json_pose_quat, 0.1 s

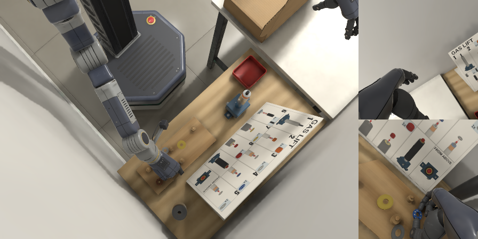R 545 -305 4, 3 1 -100, 100 9 3, 10, tips 18 29 107, 18 63 108, 6 43 68, -9 40 61, -21 40 55. L 618 274 406, 0 0 -100, -100 0 0, 96, tips 15 12 123, 21 -106 124, 4 -106 125, -13 -107 122, -28 -104 102. Camera 613 -333 1351, -12 13 -98, 73 68 0
{"right": {"position": [0.545, -0.305, 0.004], "rotation": [0.010, 0.676, 0.737, 0.013], "gripper": 0.010, "thumb": [0.018, 0.029, 0.107], "index": [0.018, 0.063, 0.108], "middle": [0.006, 0.043, 0.068], "ring": [-0.009, 0.040, 0.061], "little": [-0.021, 0.040, 0.055]}, "left": {"position": [0.618, 0.274, 0.406], "rotation": [0.000, 0.707, -0.707, -0.001], "gripper": 0.096, "thumb": [0.015, 0.012, 0.123], "index": [0.021, -0.106, 0.124], "middle": [0.004, -0.106, 0.125], "ring": [-0.013, -0.107, 0.122], "little": [-0.028, -0.104, 0.102]}}

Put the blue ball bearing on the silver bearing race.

{"right": {"position": [0.545, -0.305, 0.003], "gripper": 0.000, "thumb": [0.018, 0.033, 0.105], "index": [0.019, 0.057, 0.106], "middle": [0.006, 0.043, 0.066], "ring": [-0.010, 0.040, 0.058], "little": [-0.021, 0.040, 0.054]}, "left": {"position": [0.619, 0.274, 0.405]}}
